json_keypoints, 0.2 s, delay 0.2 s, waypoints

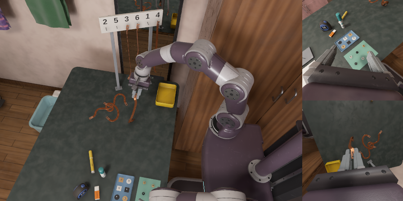R 471 -347 264, 17 16 -97, 98 -6 17, 12. L 351 95 132, 64 -43 -64, -73 -61 -32, 94. Camera 377 301 1181, 1 -56 -83, -100 -9 4
{"right": {"points": [450.0, -366.1, 380.4, 454.9, -346.5, 261.1, 486.6, -348.4, 266.4]}, "left": {"points": [274.9, 146.9, 208.6, 309.7, 60.2, 114.2, 392.9, 129.3, 150.2]}}

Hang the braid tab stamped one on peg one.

{"right": {"points": [425.4, -376.9, 470.7, 445.1, -377.8, 351.9, 464.5, -376.8, 356.8]}, "left": {"points": [275.3, 147.2, 208.6, 309.6, 60.1, 114.3, 393.2, 128.8, 150.2]}}
